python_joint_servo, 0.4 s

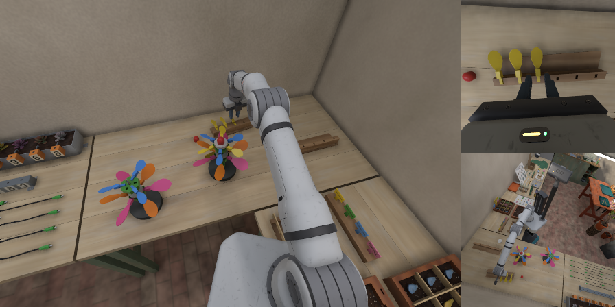R joints -23 70 47 2 57 -13, 756 299 90, 8 6 -99, 57 -82 0, 26. Torso joints 598. Base. Head 11 53. Camera -4 165 801, 59 12 -80, 20 -98 0
arm.servo_j([-0.399, 1.223, 0.827, 0.029, 0.990, -0.225])
arm.gripper.move(0.026)
torso.move(0.598)
base.move(0.000, 0.000, 0.000)
head.move(0.199, 0.930)

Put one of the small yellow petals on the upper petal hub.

arm.servo_j([-0.402, 1.271, 0.800, 0.026, 0.969, -0.205])
